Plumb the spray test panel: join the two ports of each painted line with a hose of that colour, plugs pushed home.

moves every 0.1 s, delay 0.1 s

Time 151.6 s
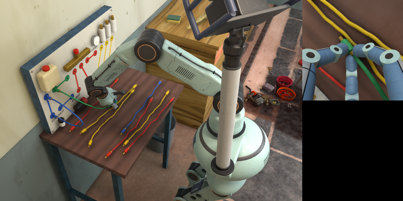C544 R453772522522586545462550422008t500484647i509503645m491503645e501658484

Rt500502500
Rt500503499
Rt500503499
Rt500504498
hold
Rt500504498
hold
R500498500
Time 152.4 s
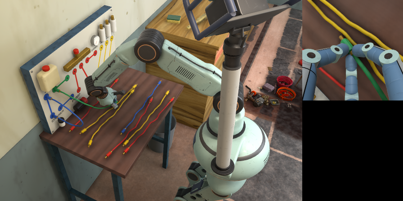C544 R453772522522586545462550422007t500485646i509503645m491503645e501658484

R500494500t500503498
R500488500
R499481499500499501500t500501499
R492471499499492506500t500499500
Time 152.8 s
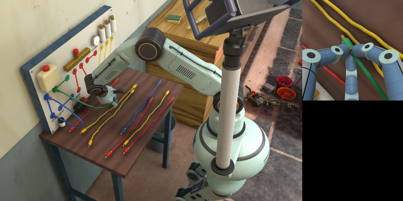C544 R452766522520587545463549421006t500486645i509502645m491503645e503654484

R485464499499484512500t500499501
R482461499498478516500t500498502
R481462497497476518500
R480464497497476519500t500499502
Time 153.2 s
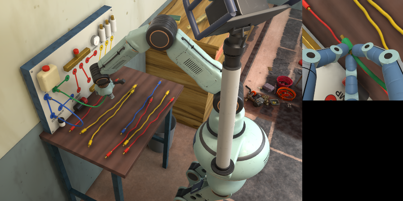C544 R445752521489589544477540412007t500484647i509502645m491502645e516638483

R481466496496476520500t500500501
R483469494495477520500t500501499
R485472491495478521500t500502498
R487476490496479521500t500502497
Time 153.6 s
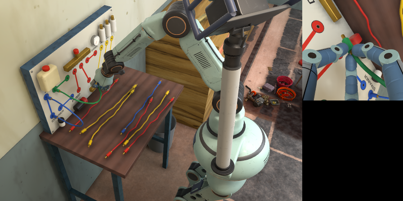C544 R436738518450583527498530405007t500484647i509502645m491502645e529628484

R488479488497480522500
R489482485498481522500t500503497
R491485484499483521500t500503498
R491487484500485522500t500502500
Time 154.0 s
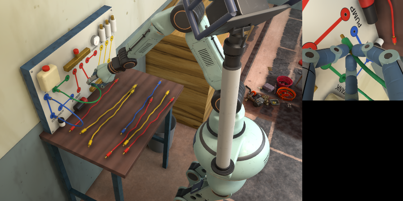C544 R431729511422563507516530406006t500486645i509502645m491502645e534625486

R490488485500486523500t500502502
R485489488501487522500t500501503
R480490492501489519500t500500503
R478494500501493512500t500499502
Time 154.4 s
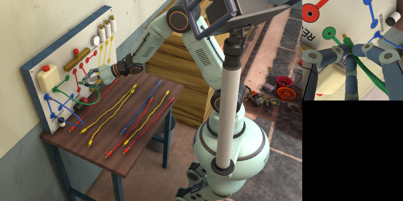C544 R423723505407534490523537410006t500486648i510502645m492502645e528630491

R481499506t500497500i488498494
R487500507t500496499i485499493
R493500505t500495497i487497494
R497500502500501499500t500496497i490498495
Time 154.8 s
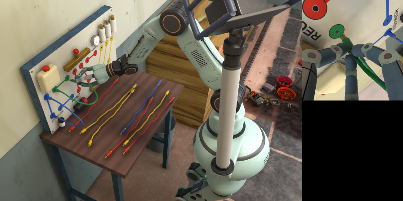C544 R418723508406532489524538411008t500482647i508502645m491502645e525633493

Rt500501499i492499496
R500500500500500500500t500503501
hold
R500500500
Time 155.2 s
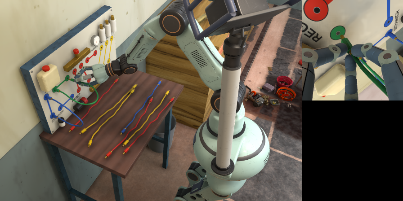C544 R418723508406533489524538410007t500483646i509502645m491502645e525633493

Rt500501500
Rt500502500
Rt500503500
R499500501501501501500t500503500
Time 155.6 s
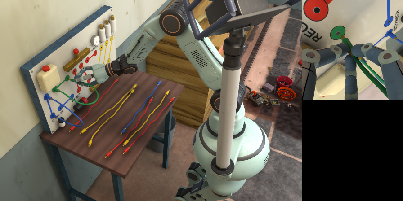C544 R418723508406533489524538410006t500485647i509502645m491502645e525633493

R497500502501502503500t500503499
R496500502
R495500502t500501498
R495500502t500500498
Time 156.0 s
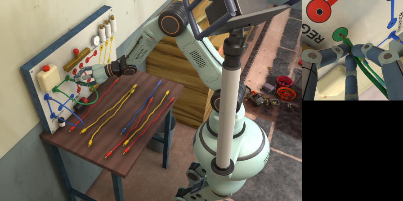C544 R416723509405531491521539410006t500486647i509502645m491502645e524634493

R495500502t500499498
R496500501
R497500501t500500501i487497494
Ri485498493
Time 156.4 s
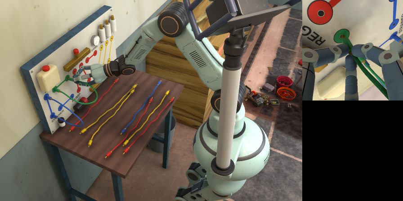C544 R415723509405531491521539410006t500485645i509502645m491502645e523635493

Rt500500502i483500492
Ri483501491
R497500501i482502491
hold
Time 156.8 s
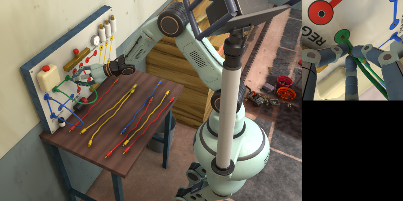C544 R415723509405531491521539410007t500485647i507504645m490504645e523635493

hold
hold
R500501500
R502501499i483500491
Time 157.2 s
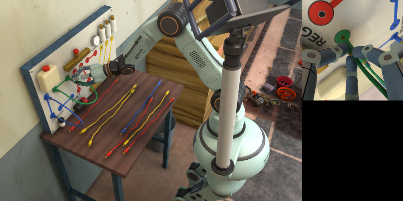C544 R415723509405530491521539410007t500485647i507504645m490504645e523635493

R504500498
R505500498
R502501500501502501500i484499491
R497501502501503502500
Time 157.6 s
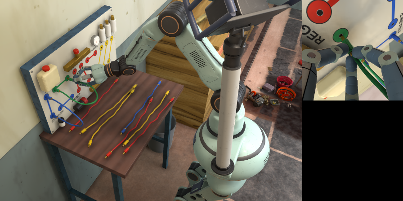C544 R416723509405530492520540410007t500484647i506504645m490503645e523635493

R495501502501502501500
R495501503
R496500502
R497500502
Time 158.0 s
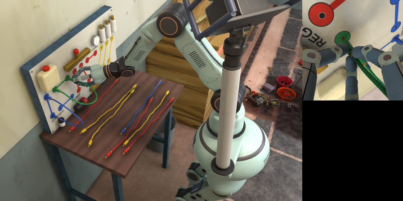C544 R415723510404529494518541410007t500484647i506504645m490504645e522635493

Rm512496495
Ri484498491m511496495
Rm513496494
Rm515497493
R497500501i485497491m516498492
R496500502m517499491
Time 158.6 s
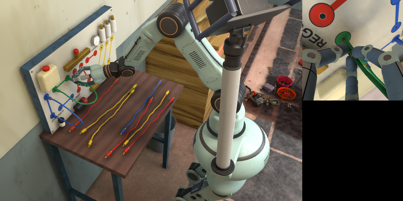C544 R414723510405529494518541410007t500484647i506504645m490504645e522636493

R495501503m517500491
R494501505
R494500505i485496491
R493498505
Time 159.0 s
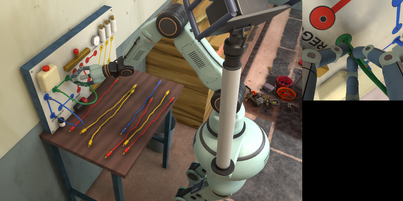C544 R413723511405529494518541411008t500484647i507506644m491506645e522636494

R492499506i487493492m517499492
R491499506i488492492
R490499506i489490492
R490500506500501501500i491488492
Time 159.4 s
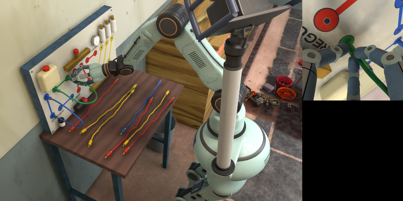C544 R412723512405529494518541411009t500484647i508508644m492508645e521637494

R492500506
hold
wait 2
Rt500498500i508501503m491501503
R494500504i510501504m489501503
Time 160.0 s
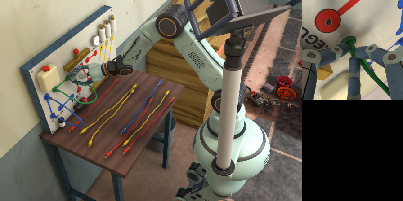C544 R412723512404529494518541410010t500484647i509508644m492508644e521637494

R496501503i510500504m488501504
R499501499i507500502m491499502
R504500496i500500499m499500500
R507498496i497500499m503500499
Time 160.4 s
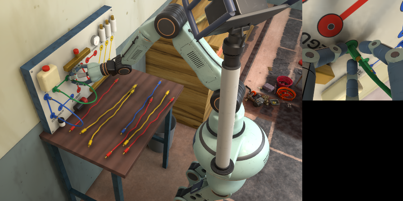C544 R411723512404529495517541410024t500483647i519509648m481509648e521637494

R508498499m504500499
R508498500
R510497500
R513496500
